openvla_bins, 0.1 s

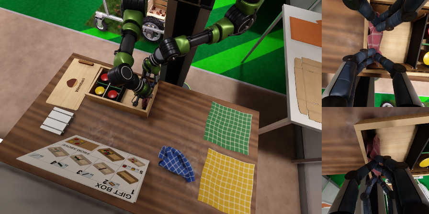R -85 -59 768, 0 18 98, -96 -29 5, 0, tips 0 -4 146, 12 8 147, -12 3 147. L -64 -125 800, -15 65 75, -96 -29 6, 0, tips 0 4 146, 12 -8 148, -12 -9 147. Base. Camera 813, 7 -41 -91

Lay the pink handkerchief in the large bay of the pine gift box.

128 129 130 128 128 128 0 128 128 128 128 128 128 128 128 128 128 129 129 128 128 128 1 128 128 128 128 128 128 128 128 128 128 128 128
